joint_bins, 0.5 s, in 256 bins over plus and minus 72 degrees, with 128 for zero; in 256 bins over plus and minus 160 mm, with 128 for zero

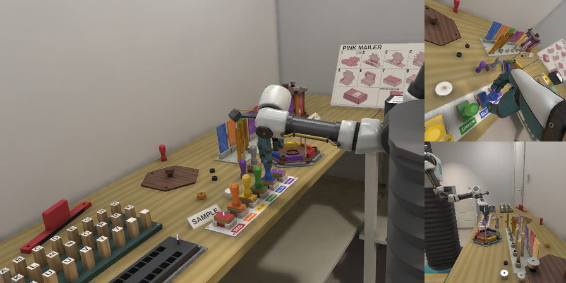R joints 14 7 85 -27 -83 65, 470 -370 85, 0 1 -100, 40 -92 -1, 33, tips 14 23 124, 24 71 126, 6 70 126, -10 41 64, -22 39 58. Torso joints 451. Base. Camera 146 743 546, 38 -87 -32, -92 -37 -10

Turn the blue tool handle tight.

113 158 148 207 157 34 88 128 128 128 128 128 128 128 128 128 128 128 128 128 128 129 128 128 128 128
